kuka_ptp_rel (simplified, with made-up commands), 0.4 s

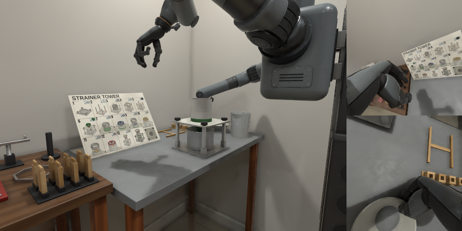R joints 56 58 -71 67 83 -72 -35, 579 -430 38, -37 -53 -76, 44 62 -65, 7, tips 17 35 123, 25 60 124, 6 57 124, -13 40 67. L joints 111 83 -90 131 79 -87 97, 529 192 394, -2 1 -100, -89 -46 1, 26, tips 17 -25 123, 25 -67 125, 6 -68 124, -13 -40 66. Torso joints 673. Base. Camera -35 775 312, 60 -79 -15, -80 -61 0

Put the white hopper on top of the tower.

R: GRIP(0.0)
R: SET_thumb({thumb_x 0.0, thumb_y 0.1, thumb_z 0.2})
R: SET_index({index_x -0.5, index_y -5.0, index_z 0.1})
R: SET_middle({middle_x 0.0, middle_y -0.7, middle_z 0.4})
L: GRIP(25.8)
